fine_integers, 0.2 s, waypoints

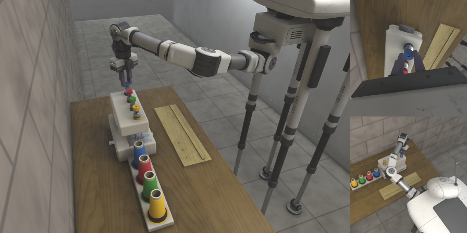R 813 -147 241, 0 0 -100, -89 -46 0, 25. Base. Camera 949 869 775, -27 -77 -58, -94 33 0
81329,-14652,24084,-26847,16292,-47,2460,0,0,0

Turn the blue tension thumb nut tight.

81331,-14786,24106,-22153,22273,-139,2366,23,16,1
